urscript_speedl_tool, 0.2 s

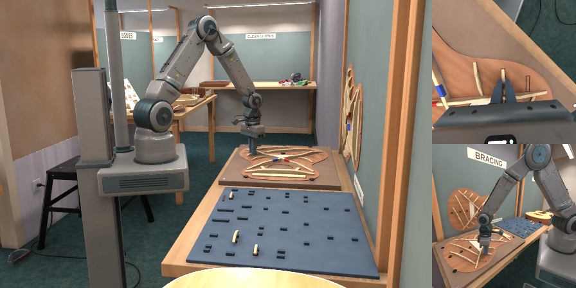R 146 444 1643, 0 100 0, -54 0 84, 5. Base. Camera 482, -1 24 97, 100 3 0

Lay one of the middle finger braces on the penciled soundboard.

speedl(in_tool([-0.003, 0.000, 0.014, 0.00, 0.00, 0.00]), a=5)
rq_move(254)
set_base([0.000, 0.000, 0.00])
